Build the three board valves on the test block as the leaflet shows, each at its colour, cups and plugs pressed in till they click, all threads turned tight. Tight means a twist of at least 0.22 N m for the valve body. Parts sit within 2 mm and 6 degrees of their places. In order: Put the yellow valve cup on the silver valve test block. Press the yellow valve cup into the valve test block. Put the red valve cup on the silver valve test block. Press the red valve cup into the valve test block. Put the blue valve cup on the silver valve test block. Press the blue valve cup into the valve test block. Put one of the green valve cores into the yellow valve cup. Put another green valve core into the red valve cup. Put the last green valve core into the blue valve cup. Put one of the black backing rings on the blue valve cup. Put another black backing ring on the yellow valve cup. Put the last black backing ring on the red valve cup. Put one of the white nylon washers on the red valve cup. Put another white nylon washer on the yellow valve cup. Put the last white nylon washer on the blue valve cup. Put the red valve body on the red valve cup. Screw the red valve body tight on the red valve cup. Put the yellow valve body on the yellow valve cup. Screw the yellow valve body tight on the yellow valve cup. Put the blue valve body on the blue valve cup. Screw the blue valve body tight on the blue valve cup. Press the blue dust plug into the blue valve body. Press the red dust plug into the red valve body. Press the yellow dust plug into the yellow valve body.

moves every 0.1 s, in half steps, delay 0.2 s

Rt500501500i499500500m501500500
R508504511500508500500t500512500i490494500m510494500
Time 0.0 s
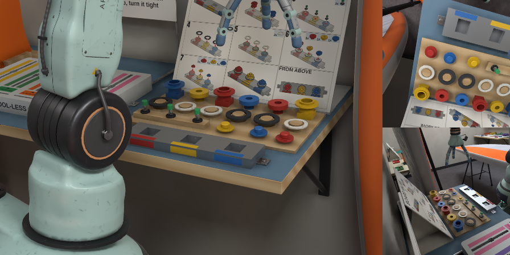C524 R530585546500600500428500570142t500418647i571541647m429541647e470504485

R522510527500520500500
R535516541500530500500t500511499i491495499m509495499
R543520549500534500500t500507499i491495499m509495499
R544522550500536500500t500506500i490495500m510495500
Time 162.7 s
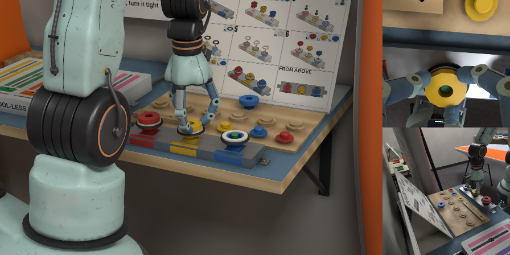C524 R495631549500600500554500416039t500473647i525507646m480521646e471505492

R496500498500524500500
hold
hold
hold
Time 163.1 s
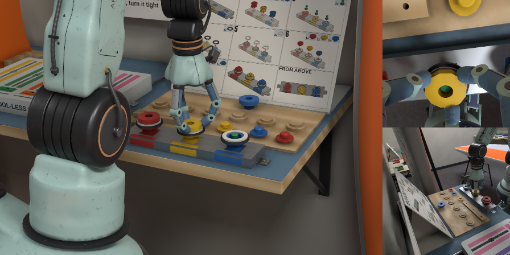C524 R495631549500600500541500409039t500472647i521515646m480520646e471505492

Rt501514495i485495494m511479492
R496500500500502500500t500505498i494499498m504494498
Rt500499500i501500500m499500500
R498500499499496502500t500497500i502502500m496501500
R498498499499476502500t500495500i503503500m494501500
R498496499500452500500t500486500i512507500m486504501
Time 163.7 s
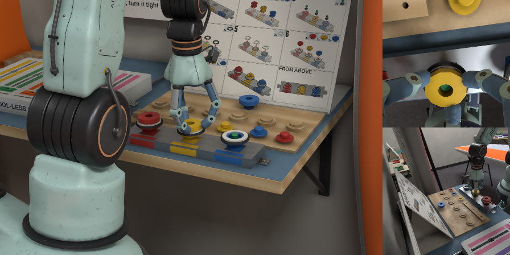C524 R494631549500600500541500409042t500471647i524515647m481523646e471505492

R500496500500426500500t500489500i513506500m487500501
R502492501500412500500t500493500i509503500
R503476504500434500500i503500500m495497500
R506460510500462500500
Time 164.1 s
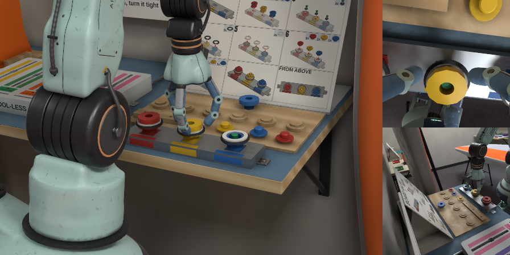C524 R494630549500600500575500434065t500459647i535521647m468523647e470505491

R520464531500472500500
R537478550500466500500
R545492561500464500500
R546496564500464500500
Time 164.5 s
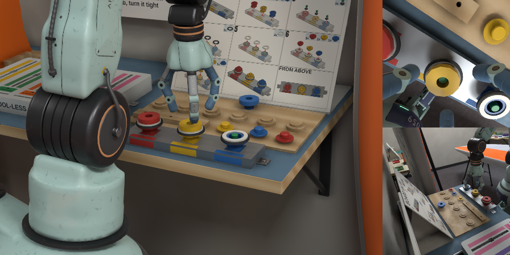C524 R497623554500600500592500462067t500458647i536521647m465521647e471505492

R546498564500462500500
R546500564501462498500
R546500564501464498500
R546500564502464501500
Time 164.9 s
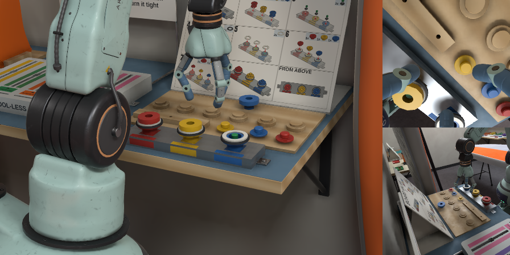C524 R507622567500600499599500489067t500458647i536521647m464521647e477511503

R546500564502462501500
R544502563501462498500
R544506563501464498500
R544514563501464498500
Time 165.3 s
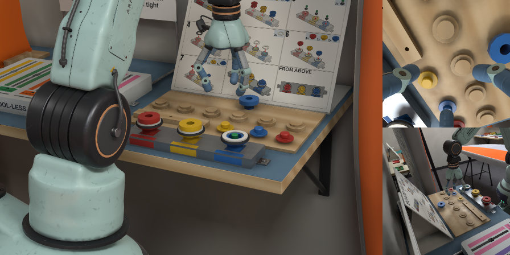C524 R517622581499600500598501518067t500458647i536521647m464521647e483518514

R541530557500464500500
R534544547502464501500
R521548529503472499500
R509544513501482498500
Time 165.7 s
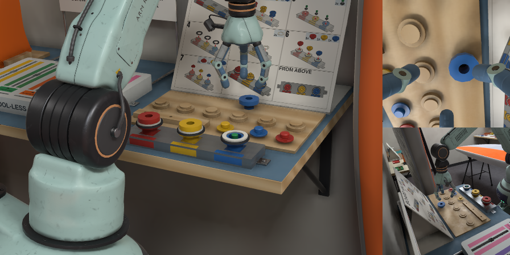C524 R526627594499600499590501544067t500458647i536521647m464521647e489529525

R502528505501490498500
hold
hold
hold
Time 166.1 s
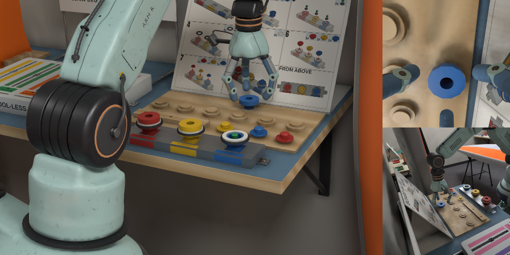C524 R528635597500600500584500555067t500458647i536521647m464521647e491533528

R500508500t500505500i496497500m504497500
R500516500
R501516498t500505500i495497500m504497500
R500512500t500506500i495498500m505497500
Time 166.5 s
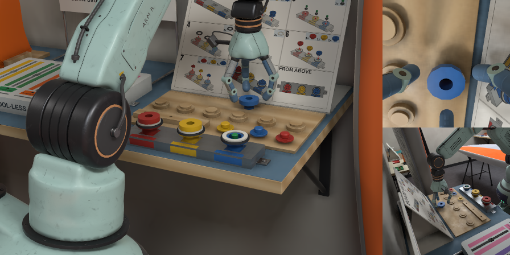C524 R528636597500600500584500554063t500461647i534520647m466520647e491533528

R500506500t500506500i495498500m505497500
R500502500t500506500i495498500m505497500
Rt500506500i495497500m505497500
Rt500506500i496497500m505497500
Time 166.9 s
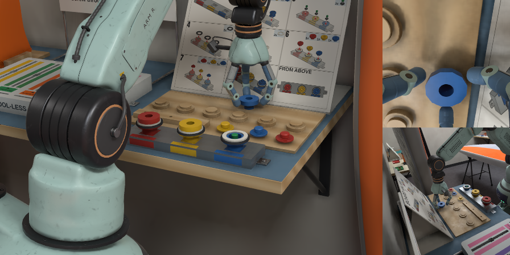C524 R528638597500600500584500554050t500468647i529517647m471517647e491534529

Rt500506500i496497500m505497500
Rt500503499i496498499m504498499
Rt500509496i488493495m511493495
Rt500515493i481489490m519489490
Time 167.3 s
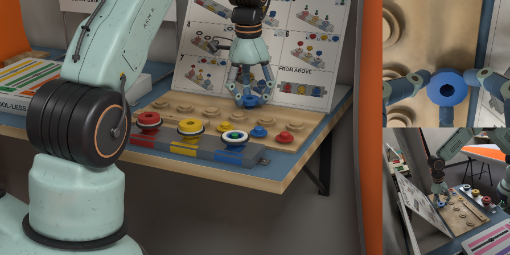C524 R528638597500600500584500554041t500473647i525515647m475515647e491534529

Rt500517492i479487489m521487489
R500498500t500516493m520488490
R499480497500494500500
R497458492500486500500i480488491
R494446477500478500500
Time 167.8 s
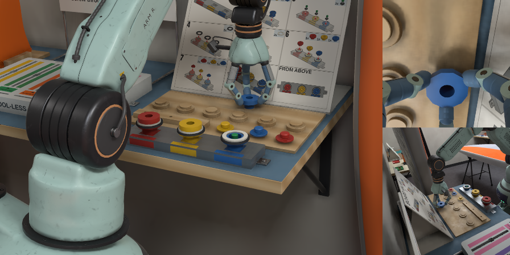C524 R528636597500600500583500556039t500473646i524514646m476514646e491533528

R491446460500470500500
R489458443500464500500
R486472430500462500500
R486488426499466502500
